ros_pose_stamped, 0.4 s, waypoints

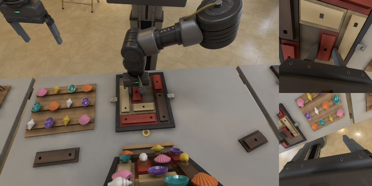R 404 -349 1072, 0 0 -100, 0 -100 0, 110. L 424 -15 811, 0 0 -100, 17 -99 0, 47. Camera 807 32 1393, -54 -4 -84, -9 100 1
right_pose: {position: {x: 0.4042, y: -0.3486, z: 1.0721}, orientation: {x: 1.000, y: 0.000, z: -0.001, w: 0.000}}
right_gripper: {position: 0.1100}
left_pose: {position: {x: 0.4236, y: -0.0147, z: 0.8108}, orientation: {x: 0.996, y: 0.085, z: -0.001, w: 0.001}}
left_gripper: {position: 0.0474}

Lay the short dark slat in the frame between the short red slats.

right_pose: {position: {x: 0.4042, y: -0.3484, z: 1.0722}, orientation: {x: 1.000, y: -0.001, z: -0.001, w: 0.000}}
left_pose: {position: {x: 0.4279, y: -0.0021, z: 0.8307}, orientation: {x: 0.998, y: 0.069, z: -0.001, w: 0.001}}
